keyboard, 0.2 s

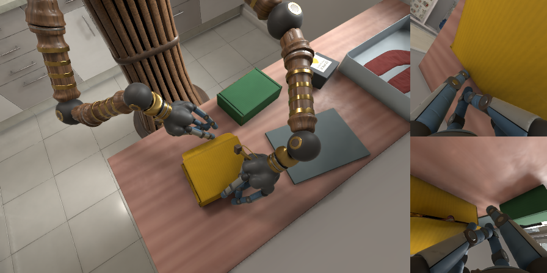R -51 700 382, 65 76 -4, 65 -53 54, 0, tips 0 26 161, 32 5 190, -1 35 190, -25 5 187. L 39 736 174, -64 74 -22, -37 -5 93, 0, tips 0 -28 160, 32 -7 190, -1 -36 190, -31 -5 189. Base. Camera 1575, -7 89 46, 100 8 0

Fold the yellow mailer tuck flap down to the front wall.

R> d7 f5 s17 k4 l2 ring -1 -1 0 L> ring 0 1 0
